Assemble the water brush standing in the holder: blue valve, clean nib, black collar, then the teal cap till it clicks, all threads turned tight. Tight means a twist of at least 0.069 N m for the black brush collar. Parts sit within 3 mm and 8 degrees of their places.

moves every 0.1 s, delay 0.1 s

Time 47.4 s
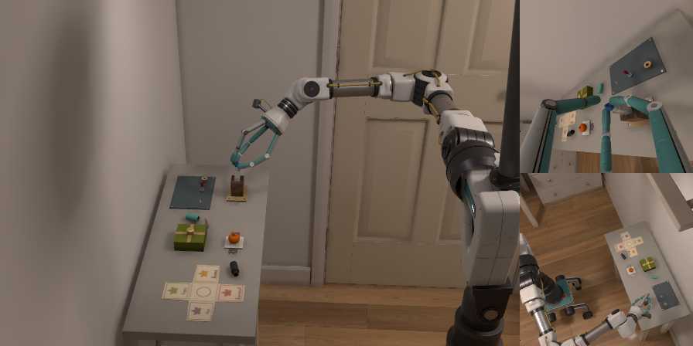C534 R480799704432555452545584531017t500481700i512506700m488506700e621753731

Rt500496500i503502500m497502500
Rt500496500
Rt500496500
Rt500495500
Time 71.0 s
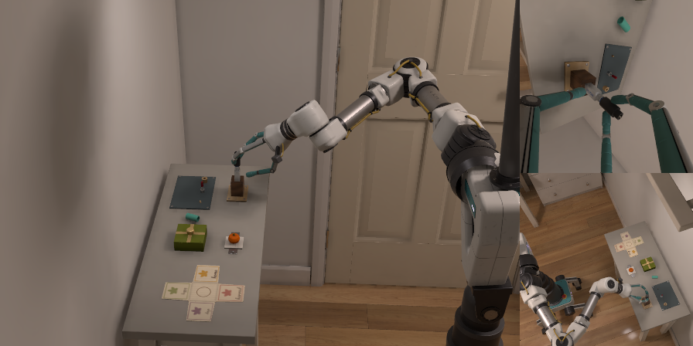C534 R481798703433568531440427532041t500453700i514508700m485509700e607742729

R501505499
hold
hold
hold
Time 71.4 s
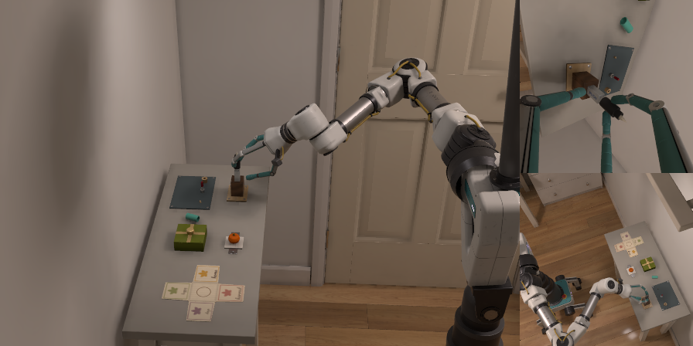C534 R481800703433568531441426532041t500453700i514508700m485509700e607743729

Ri503502500m497502500
hold
Ri502501499m498501499
Ri503502500m497501500
Rm498501500
Ri502501500m498501500
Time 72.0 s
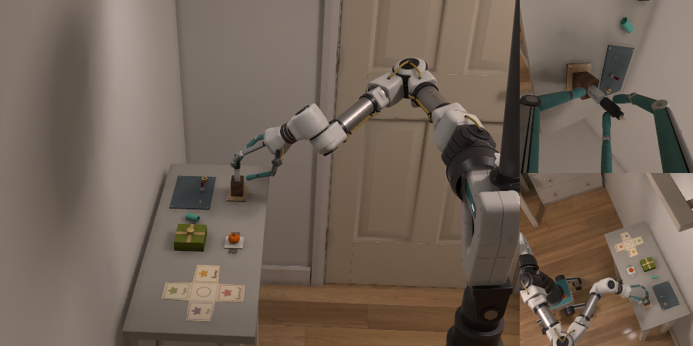C534 R481800703433568531440427532046t500453700i518510700m482511700e607743729

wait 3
R500496500497500493500t500506500i502502500m498501500
R498493501494500485500t500511500
R495490502490500477500t500512500
R494489501488498471500t500513500e466469487
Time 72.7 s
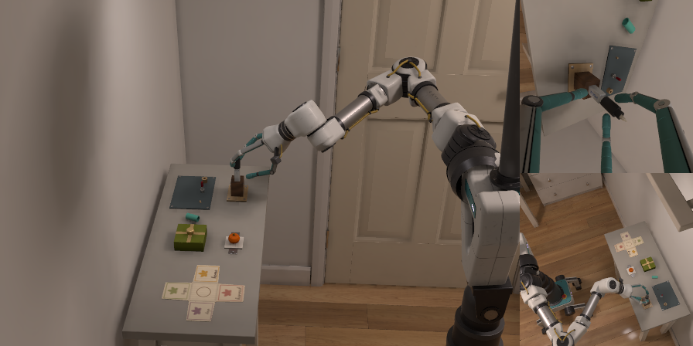C534 R481800703438573529436431534046t500459700i520512700m479512700e605741729

R493488502492486466500t500513500e459462482
R492488501496472463500t500504499i495497498m505497498e451462476
R492489501499457463500t500502500i500500499m500500499
R492491500499447466500t500502500i501500500
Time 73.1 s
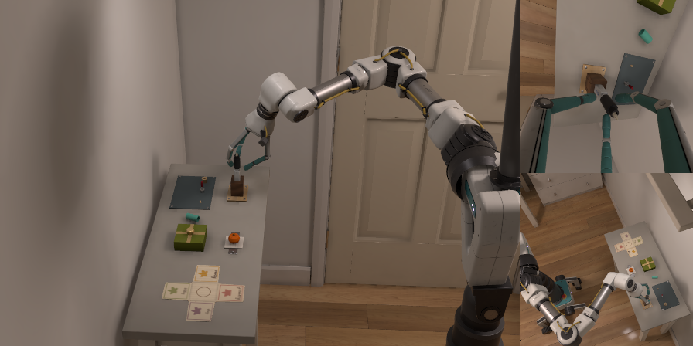C534 R481798704461590518416457534037t500473700i521512700m479512700e593730724

R493493500499439472500
R495495499498435479500e457494473
R497497499499433486500e470499480
R500498499500433493500
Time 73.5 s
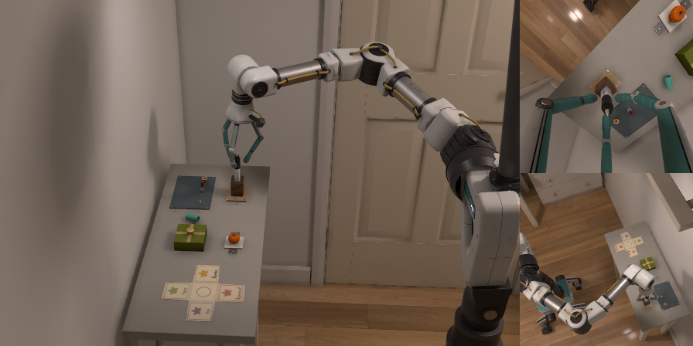C534 R480797704492600503403493478035t500475700i521512699m479512699e576725714

R501498499501433498500e492504496
R502499500501432500500
R501499500501432500500
R501499499500432500500e498504499
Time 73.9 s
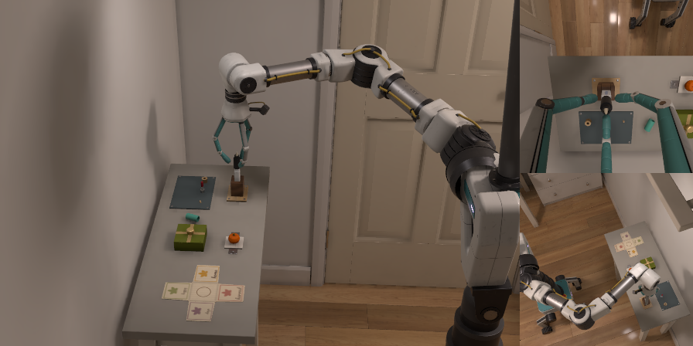C534 R480797703500600500445500416035t500476700i521512699m479512699e572725712

R501498499500433500500
R501498498500433500500
R501498498501432501500e497504500
R502499499501432501500
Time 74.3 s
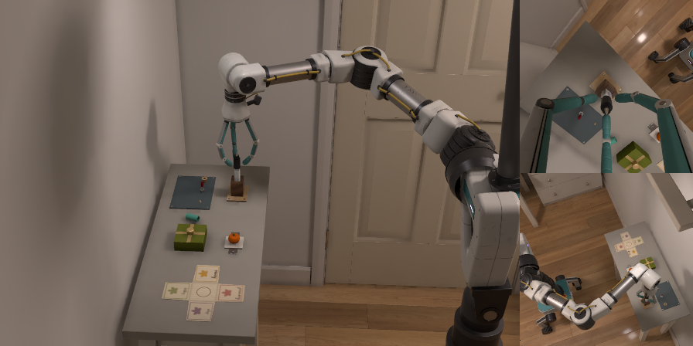C534 R479797703500600499519499402035t500476700i521512699m479512699e572726712

R502499499501432501500
R502499499501433500500e498506500
R501498499500433500500
R501498499500434500500e497504499
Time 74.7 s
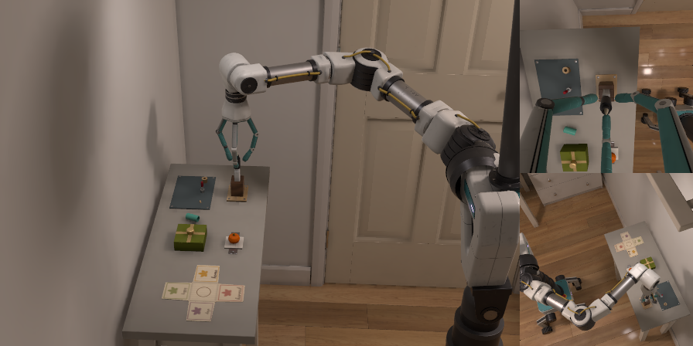C534 R480797704500600500582500443035t500476700i521512699m479512699e572728712

R501498499500450500500
R501498499500470500500
hold
hold
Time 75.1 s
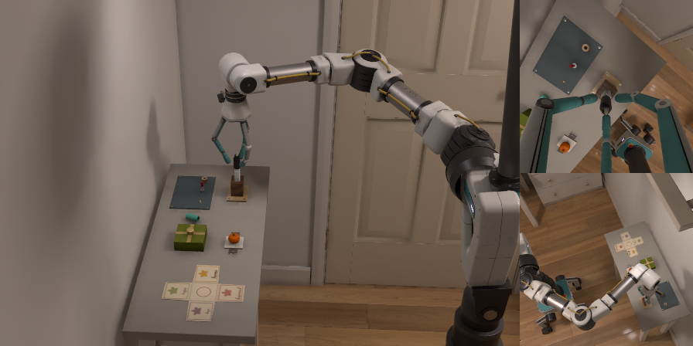C534 R480797704500600500600500507035t500476700i521512699m479512699e572729712

hold
hold
R501499498500503500500t500505500i496498500m503498501
R501499498500508500500
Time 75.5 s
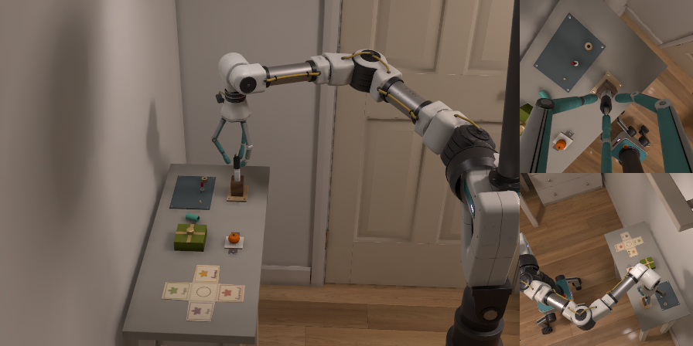C534 R480796704500600499599500513035t500476700i521512699m479512699e572729712

R501499499500517500500t500506500i496498500m504498500
R501498499500528500500t500506500i496498500m505497500
R501498499500543500500t500506500i496498500m505497500e500497498
R501498499500556500500t500506500i496498500
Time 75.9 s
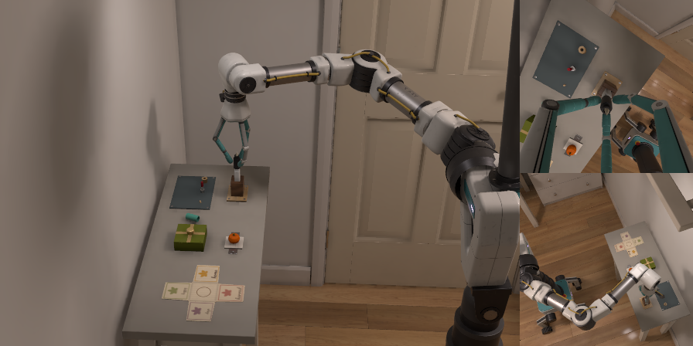C534 R479797703500600499600500491022t500484700i515509699m484509700e572729712

R501498499500564500500t500506500i496498500m505497500
R501499498500568500500t500502499i498499499m502498499e499497498
R501499498500569500500t500505498i492496497m508495497
R502499498500569500500t500509496i486493495m512493495
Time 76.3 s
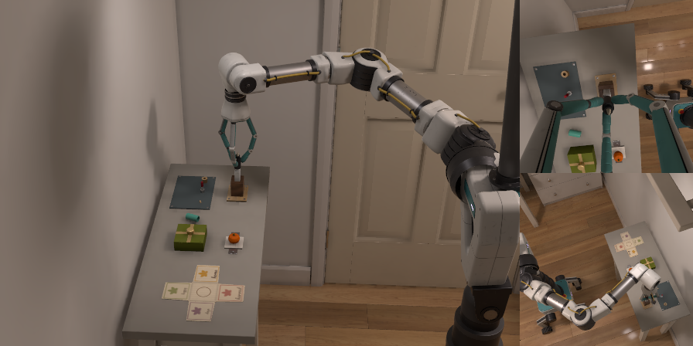C534 R479797704500600499576500435017t500488700i515508700m487508700e572728712

R502498499500569500500t500510496i485493495m513492495e497496498
R502499499500570500500
R501498499500570500500i485495495
R501499498500570500500e496496497
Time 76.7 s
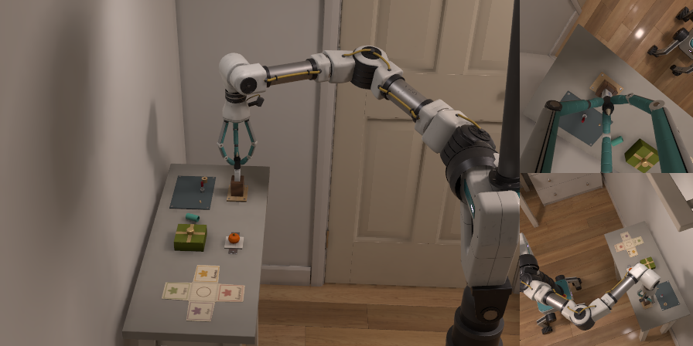C534 R480797704500600500498500400015t500488699i514507699m488507699e572726712

R501498498500569500500
R501498498499569500500
R501499498499569500500e498498498
R501499499499570500500t500506499i489497497m509496497
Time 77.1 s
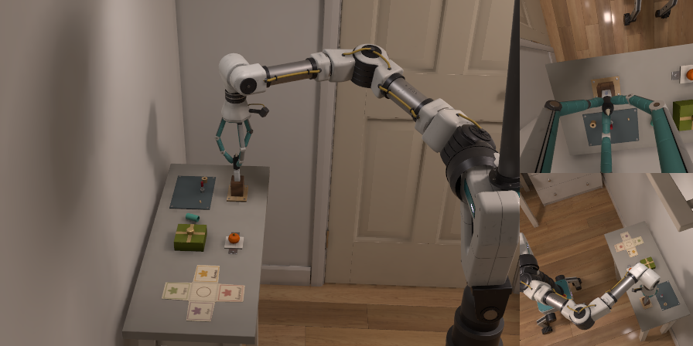C534 R480797703500600500427500431015t500488699i514507699m487507699e572725712

R501498499500570500500t500506498i488497496m510496496
R501499499500570500500t500507498i487496496m512495496e498495497
R501499499500569500500t500508497i486495495
R501498499500569500500
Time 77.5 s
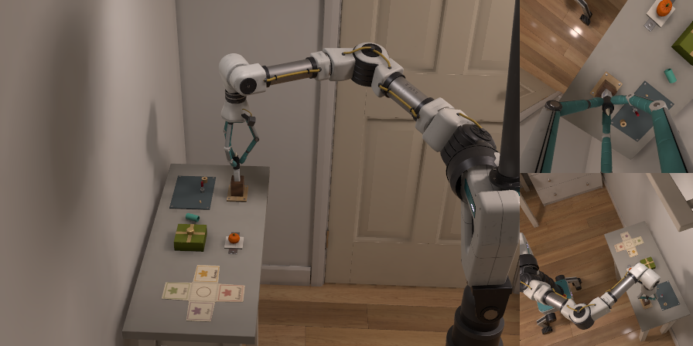C534 R480797703500600500400500504015t500488699i514507699m488507699e572723711

R501499499500569500500t500509497i484495494m513493495e497496497
R501498499500570500500
R501498499500570500500
R501499499500570500500i485496495m514494495e499496497
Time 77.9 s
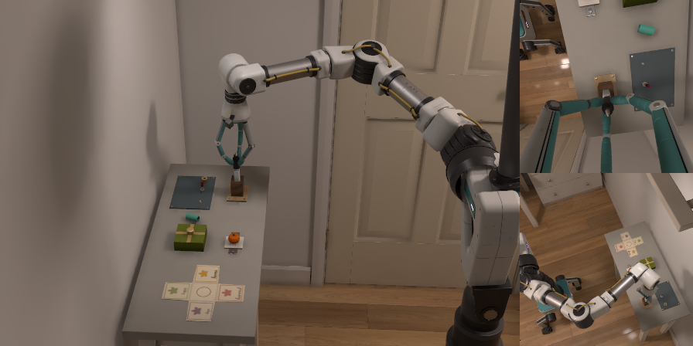C534 R480797703500600500432500574015t500488699i513507699m487507699e572721711

R501499499499569500500
R501499499500569500500e499494496
R501499499500570500500
R501498499500570500500
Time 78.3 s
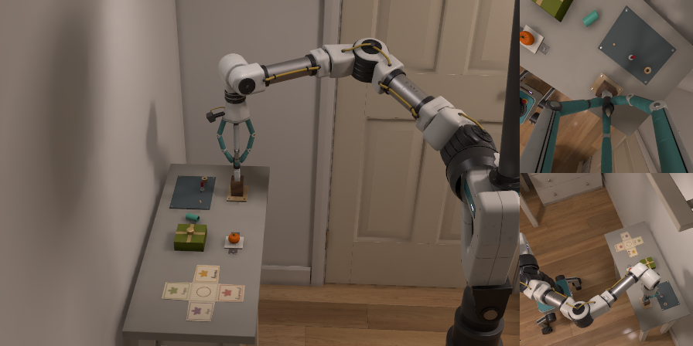C534 R479797703500600500505500600015t500489699i513508699m488508699e572720710

R502499499500570500500e499495497
R502498499500566500500
R502498499500547500500
R501499499500526500500t500506498i487496496m512495496
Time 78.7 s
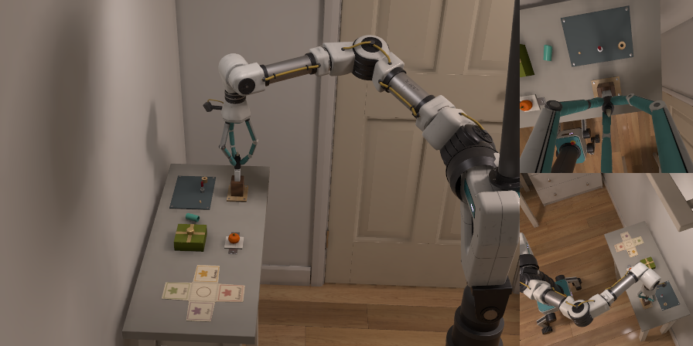C534 R480797703500600500567500574015t500489699i513508699m487508699e572717709

Rt500504499i489497497m510496497
hold
Ri487497496m510495496
hold
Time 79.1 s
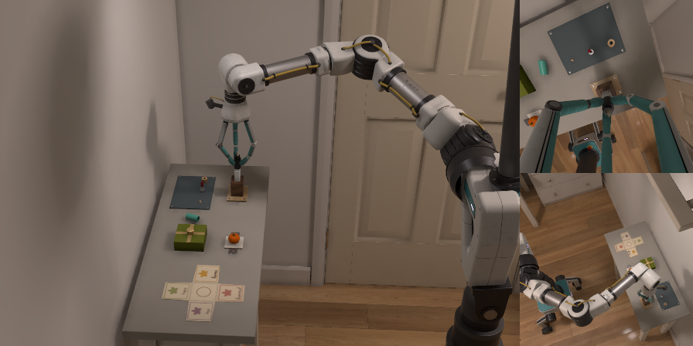C534 R479797703500600500582500557015t500488699i514508699m487508700e572717709

R502498499500498500500t500502499i494498498m505498498
R502498499500494500500t500501500i500499500m501500500
R502498499500486500500t500499500i501500500m500501500
R501499499500474501500t500498500i502501500m499501500e499502500
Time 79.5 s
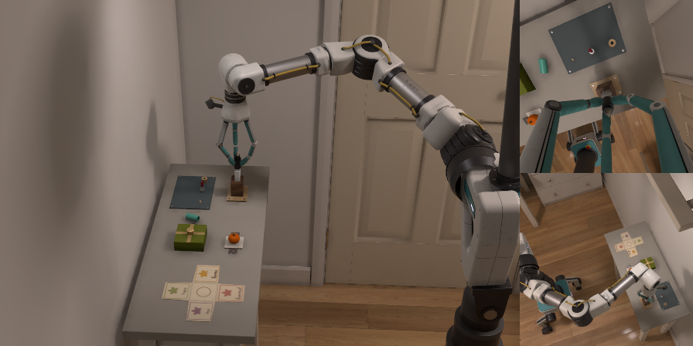C534 R480797703500600500580500560017t500487699i514508700m486508700e572717709

R501499499500461501500t500498500i502501500m498502500
R501498499501448501500t500497500i502501500m498502500
R501498498501439500500t500496500
R501498498501434500500t500496500m499500500e497509501
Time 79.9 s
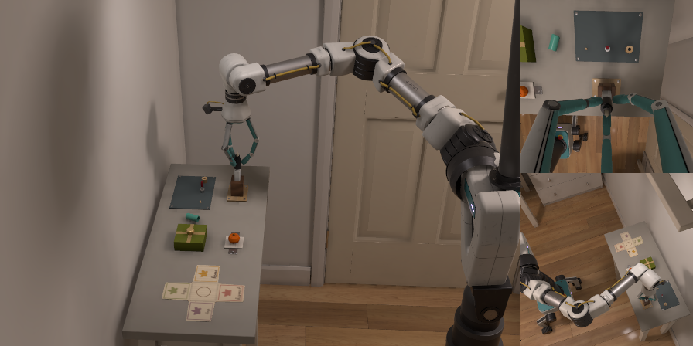C534 R480797704500600500553501585022t500485699i516509700m484510700e572718709

R501499499500432500500
R502499499500431500500e498507501
R502498499500431500500
R501498499500431500500e498506500
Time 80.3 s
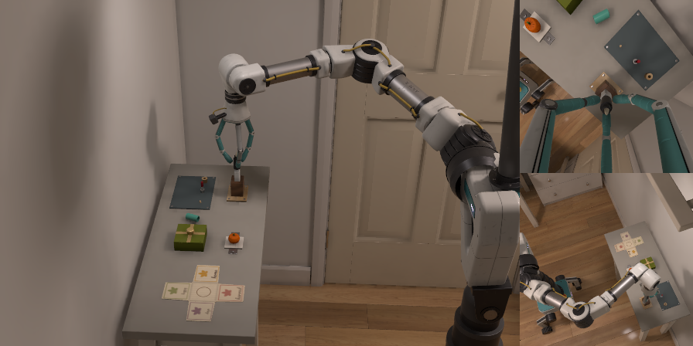C534 R480797704500600500470500595026t500481699i517510700m483510700e572720710

R501499498500432500500
R501499499500432500500
R501498499501432501500e498506501
R501498499501431501500
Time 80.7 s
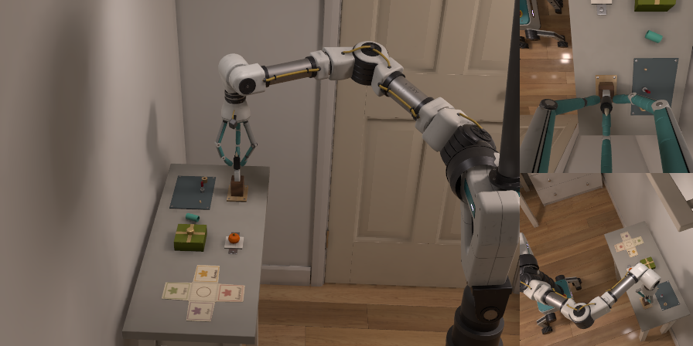C534 R479797703500600500417500555026t500481699i517510700m483510700e572722711

R501498498500431500500
R502498498500431500500e498505500
R501499499500432500500
R502498499501432500500
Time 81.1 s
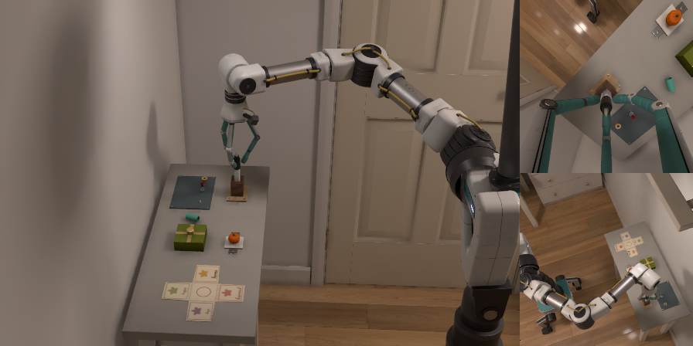C534 R479797703500600500402500480026t500481699i517510700m483510700e572724711

R502499499501432500500e498506500
R501499499501431500500
R501498499500431500500e498503499
R501498499500431500500
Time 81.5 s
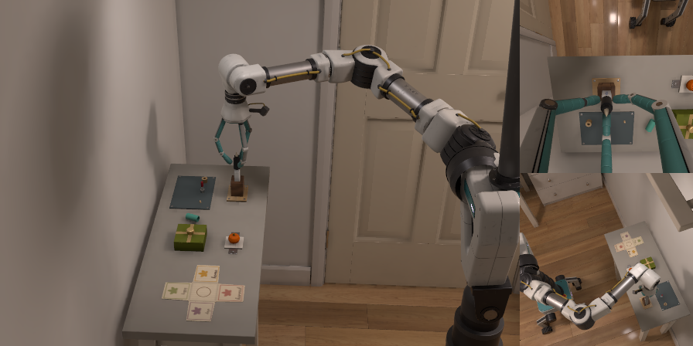C534 R480797703500600500453500412026t500481699i517510700m483510700e572725712

R501498499500431500500
R501498498500432501500e497504500
R501499499500432501500
R501498499501432501500
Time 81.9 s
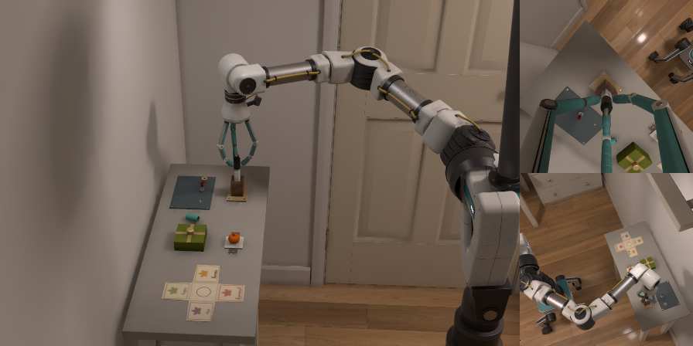C534 R479797703500600499528499404026t500481699i517510700m483510700e572727712

R501498499501431500500e498504499
R501499499501431500500
R501498498500431500500
R502499498500431500500e498504499
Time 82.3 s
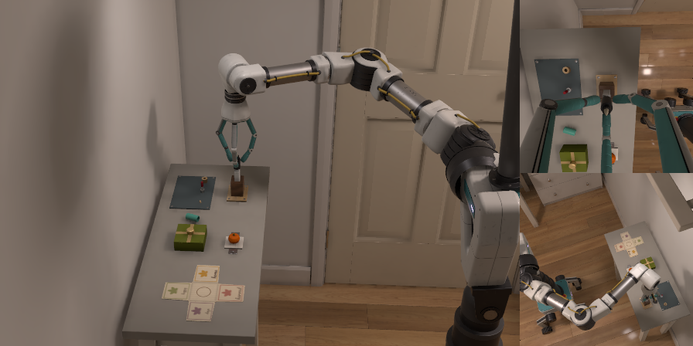C534 R479797704500600500588500452026t500481699i517510700m483510700e572727712

R501499499500443500500
R501498499500464501500
hold
hold
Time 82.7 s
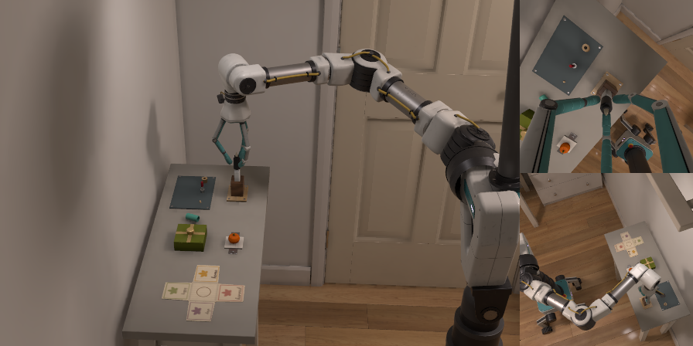C534 R479797703500600500600500507026t500481699i517510700m483510700e572728712

hold
hold
R501498499501503500500t500502500i497498500m503498500
R501498499500507500500t500505500i495497500m505497500
R501498498500517500500
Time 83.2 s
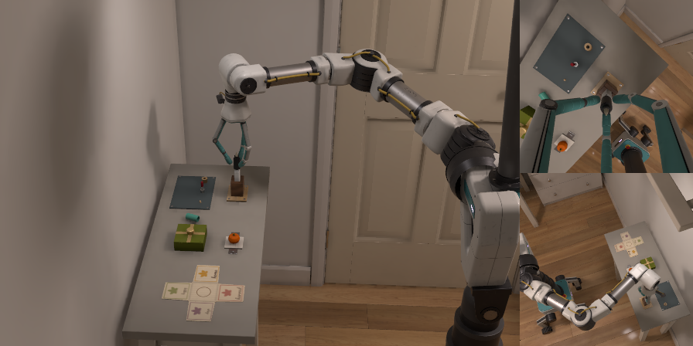C534 R479797704500600500599500510025t500481699i516509700m484510700e572729713

R501498498500528500500t500505500i495497500m505497500
R502499499500543500500t500502499i496498498m504497498
R502499499500555500500t500506498i491495496m509494496
R501499499500564500500t500510496i485493494m513491494
